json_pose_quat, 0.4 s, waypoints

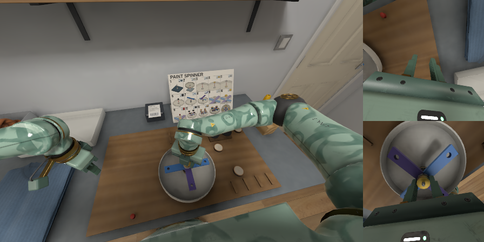R 332 -83 116, 0 0 -100, -56 -83 0, 31. L 356 263 168, 0 0 -100, 51 86 0, 32. Base. Head -12 47. Camera 128 -16 602, 67 -14 -73, -20 -98 0
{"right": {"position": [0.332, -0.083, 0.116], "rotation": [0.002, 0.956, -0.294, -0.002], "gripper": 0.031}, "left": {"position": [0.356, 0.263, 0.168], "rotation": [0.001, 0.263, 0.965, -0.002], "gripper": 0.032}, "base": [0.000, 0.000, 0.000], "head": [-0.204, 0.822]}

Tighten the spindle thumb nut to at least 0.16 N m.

{"right": {"position": [0.333, -0.084, 0.115], "rotation": [0.006, 0.777, -0.629, -0.001], "gripper": 0.018}}
